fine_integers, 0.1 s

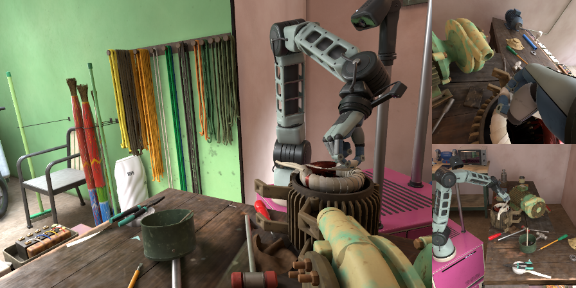R 418 513 219, -6 34 -94, 99 15 -1, 0, tips 14 34 90, 16 44 92, 6 38 53, -9 36 47, -18 35 43. Camera 780 979 419, -18 -95 -24, -98 20 -7
41844,51264,21928,-18581,-21619,-3139,0,1380,3433,8992,1570,4437,9216,553,3760,5272,-884,3598,4676,-1832,3516,4276

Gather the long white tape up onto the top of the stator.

41666,53653,21214,-18872,-21965,-2733,0,1629,4656,8269,1870,3158,8319,552,3737,5275,-901,3619,4644,-1790,3474,4310
